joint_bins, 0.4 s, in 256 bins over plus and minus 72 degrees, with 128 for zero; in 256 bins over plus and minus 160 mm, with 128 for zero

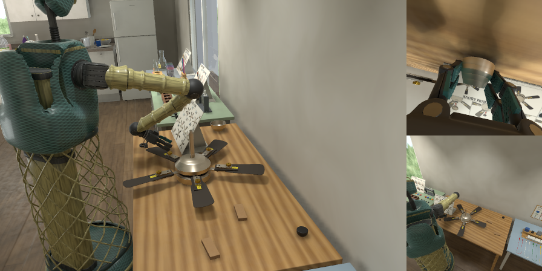R joints 74 44 45 128 22 112 161, 481 -334 799, 47 -68 -56, 83 56 0, 57. Torso joints 786. Base. Camera -1207 -1509 1708, 81 44 -39, 46 -89 -4

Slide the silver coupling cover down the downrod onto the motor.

147 139 102 146 98 117 112 108 129 128 128 128
